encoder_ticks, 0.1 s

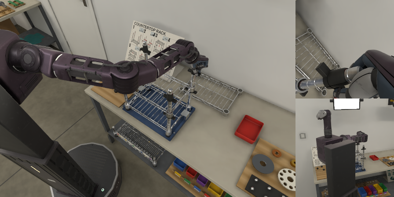R joints -41 82 41 63 74 -49 -7, 351 -707 323, -11 -23 -97, 90 -43 0, 4, tips 13 26 105, 13 49 106, 5 37 56, -8 35 49, -18 34 45. Torso joints 793. Base. Camera -340 -679 934, 61 20 -76, 25 -97 -6
1582,2986,2518,2764,2893,1492,1967,4,13,26,105,13,49,106,5,37,56,-8,35,49,-18,34,45,793,0,0,2048

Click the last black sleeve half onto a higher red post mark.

1581,2993,2508,2752,2900,1500,1960,0,12,33,103,14,42,104,5,37,55,-8,35,49,-18,34,45,793,0,0,2048
